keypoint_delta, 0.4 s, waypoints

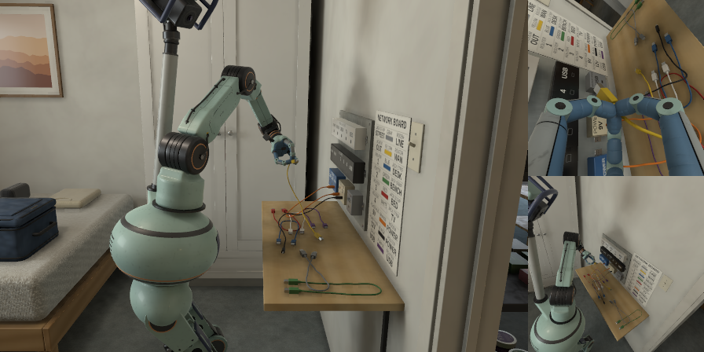R 114 303 1536, 38 47 -80, -21 88 42, 0, tips 0 -8 131, 8 2 133, -8 2 133. Base. Camera 1344, 0 23 97, 100 -1 0

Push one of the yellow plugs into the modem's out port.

R526520546573527576558532576t500509493i481492483m519492483 B500500499
